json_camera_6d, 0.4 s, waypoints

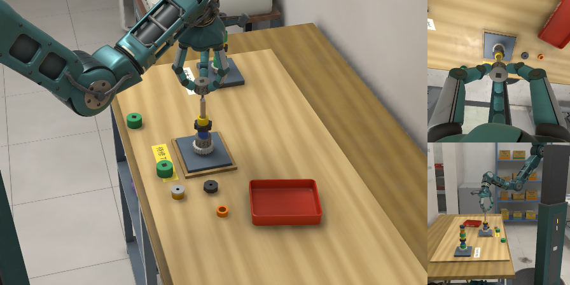R -23 -129 1375, 0 78 62, -10 62 -78, 32, tips 0 -24 153, 21 12 153, -21 12 152. Base. Camera 962, 0 -79 -62
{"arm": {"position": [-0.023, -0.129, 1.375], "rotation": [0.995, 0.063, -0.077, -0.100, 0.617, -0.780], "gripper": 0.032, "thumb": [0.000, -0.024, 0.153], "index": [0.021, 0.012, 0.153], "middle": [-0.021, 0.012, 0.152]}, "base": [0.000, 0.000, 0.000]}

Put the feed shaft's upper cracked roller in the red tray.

{"arm": {"position": [0.006, -0.135, 1.333], "rotation": [0.967, 0.156, -0.200, -0.253, 0.601, -0.758], "gripper": 0.017, "thumb": [0.000, -0.019, 0.151], "index": [0.015, 0.008, 0.150], "middle": [-0.017, 0.010, 0.150]}, "base": [0.000, 0.000, 0.000]}
